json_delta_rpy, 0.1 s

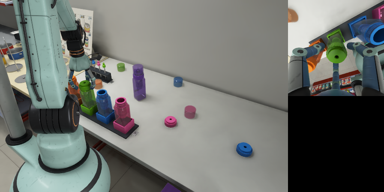R 237 203 163, 0 0 -100, -84 -54 0, 66, tips 0 -41 146, 36 20 147, -36 20 147. Base. Camera -244 -507 671, 64 49 -59, 58 -81 -5

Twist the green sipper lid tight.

{"arm": {"rotation": {"roll": 0.0, "pitch": 0.0, "yaw": 0.1}, "grip": 0.43, "thumb": {"thumb_x": 0.0, "thumb_y": 6.1, "thumb_z": 0.5}, "index": {"index_x": -5.5, "index_y": -2.9, "index_z": 0.0}, "middle": {"middle_x": 5.5, "middle_y": -3.0, "middle_z": 0.0}}}
